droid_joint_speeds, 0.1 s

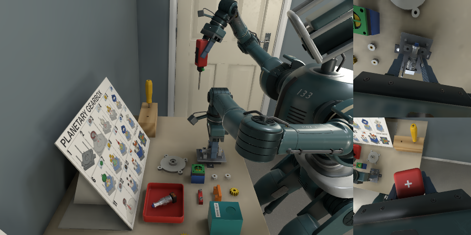R joints 146 77 -99 117 -71 98 -152, 371 -327 306, 48 13 -87, 27 -96 0, 42. L joints 98 15 -97 108 -84 84 -94, 363 -7 39, 0 0 -100, -11 -99 -1, 44. Torso joints 313. Base. Camera 577 743 576, -9 -88 -47, -100 9 3

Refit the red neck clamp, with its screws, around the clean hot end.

[0.00, 0.00, 0.00, 0.00, 0.00, 0.00, 0.00, 0.71, 0.00, 0.00, 0.00, 0.00, 0.00, 0.00, 0.00, 0.46, 0.000, 0.000, 0.000, 0.00]
